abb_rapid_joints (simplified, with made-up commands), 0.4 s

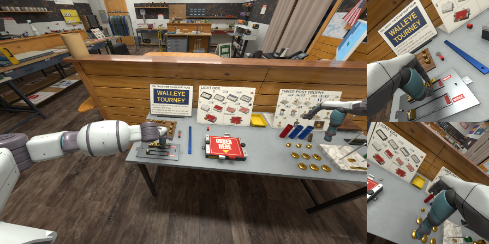R joints 25 73 -1 106 67 -72 17, 620 -559 292, 0 0 -100, 100 0 0, 119, tips 21 -14 152, 30 130 154, 6 130 155. L joints 69 56 -84 118 29 -69 76, 614 199 53, -1 0 -100, -100 -6 1, 8, tips 21 -38 153, 23 -77 155, 9 -56 79. Torso joints 551. Base. Head 7 42. Camera 135 10 688, 74 9 -67, 12 -99 0
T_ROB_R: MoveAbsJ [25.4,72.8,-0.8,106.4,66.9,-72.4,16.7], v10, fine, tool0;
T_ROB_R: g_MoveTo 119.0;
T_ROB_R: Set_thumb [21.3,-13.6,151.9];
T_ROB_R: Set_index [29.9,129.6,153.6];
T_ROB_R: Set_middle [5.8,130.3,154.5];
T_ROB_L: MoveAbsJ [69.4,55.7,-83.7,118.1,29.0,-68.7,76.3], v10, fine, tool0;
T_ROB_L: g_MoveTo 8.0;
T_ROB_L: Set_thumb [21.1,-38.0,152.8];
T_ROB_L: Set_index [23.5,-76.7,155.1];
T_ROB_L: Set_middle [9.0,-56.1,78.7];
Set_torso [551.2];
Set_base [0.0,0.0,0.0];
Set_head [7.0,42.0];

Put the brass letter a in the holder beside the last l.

T_ROB_R: MoveAbsJ [25.4,72.8,-0.9,106.4,66.9,-72.4,16.7], v10, fine, tool0;
T_ROB_R: Set_thumb [21.2,-13.5,151.9];
T_ROB_R: Set_index [30.0,129.5,153.6];
T_ROB_R: Set_middle [5.7,130.2,154.5];
T_ROB_L: MoveAbsJ [69.1,55.6,-83.8,117.7,29.0,-68.3,76.2], v10, fine, tool0;
T_ROB_L: g_MoveTo 0.0;
T_ROB_L: Set_thumb [22.2,-51.7,149.2];
T_ROB_L: Set_index [25.3,-63.2,150.8];
T_ROB_L: Set_middle [9.0,-56.3,78.8];
Set_base [0.2,0.2,0.0];
